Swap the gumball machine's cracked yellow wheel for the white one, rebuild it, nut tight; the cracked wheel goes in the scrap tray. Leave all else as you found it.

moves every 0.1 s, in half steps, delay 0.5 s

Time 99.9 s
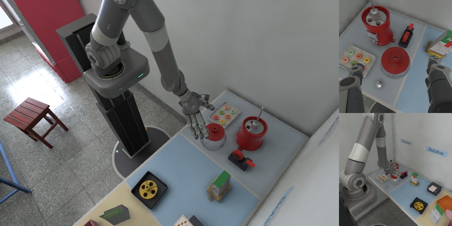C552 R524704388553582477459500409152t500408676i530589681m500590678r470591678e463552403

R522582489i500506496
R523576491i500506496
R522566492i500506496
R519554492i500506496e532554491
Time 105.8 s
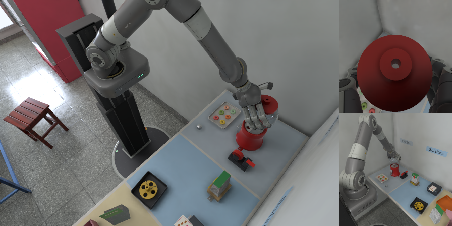C552 R585691386555582483471500404140t500417677i530573679m500580678r470574679e482563419

R501522502
R504526502
R503524500
R500518500
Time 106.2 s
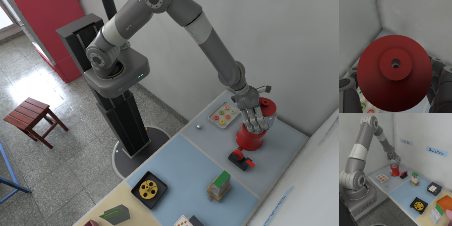C552 R585695385555582483471500404140t500417677i530573679m500580678r470574679e484565417

R499514498
R497512500
R498508501
hold
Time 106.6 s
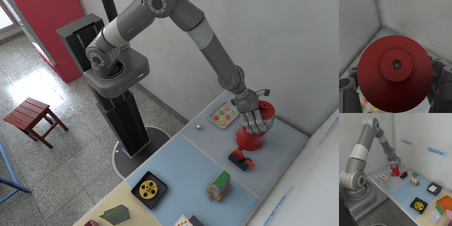C552 R586701386555582483471500404140t500417676i530573679m500580678r470574679e486569416

hold
R500498500
R500500500t500512503i500496501m500489503r500495501
Rt500504501i500499500m500496501r500498500
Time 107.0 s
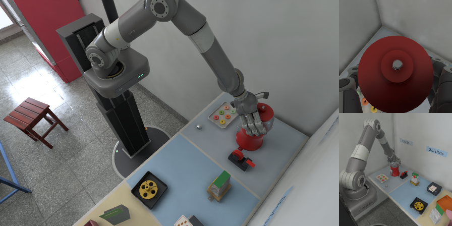C552 R586704386555582483471500404140t500417676i530573679m500580678r470574679e487571415

Rt500499500i500501500m500501500r500501500
Rt500498500i500502500m500502500r500502500
Rt500497500i500503500m500503500r500503500
Rt500496500i500504500m500504500r500504500
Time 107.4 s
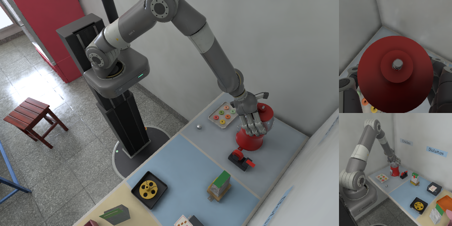C552 R586704386555582483471500404140t500417676i530573679m500580678r470574679e487571414

Rt500493500i500510501m500508500r500513500
Rm500506501r500512500
Ri500509500
Ri500506499r500503500
R497496500r500501500
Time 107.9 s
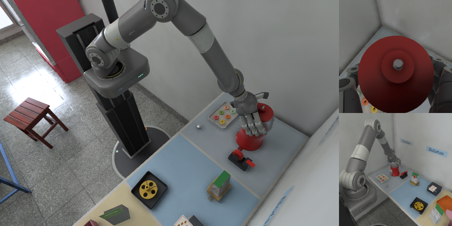C552 R585704386555582483471500404148t500413676i530577679m500584678r470578679e487571414

R488482502
R478466505
R468448509
R461436512
